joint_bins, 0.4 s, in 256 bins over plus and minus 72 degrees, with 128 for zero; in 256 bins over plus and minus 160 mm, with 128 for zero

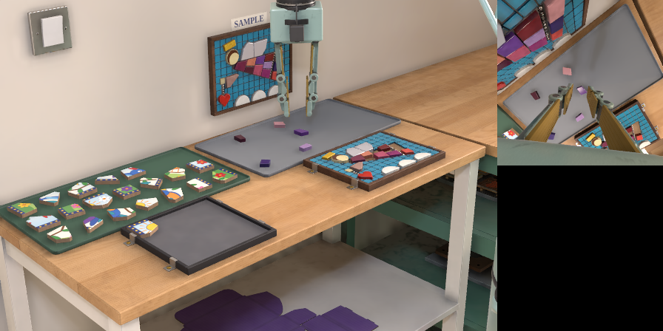R joints 3 32 104 -1 45 39, 767 -46 74, -2 -1 -100, -67 -74 2, 39. Torso joints 28. Camera -598 1236 723, 71 -58 -39, -64 -76 -2

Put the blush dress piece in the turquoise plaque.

126 134 120 129 129 114 57 128
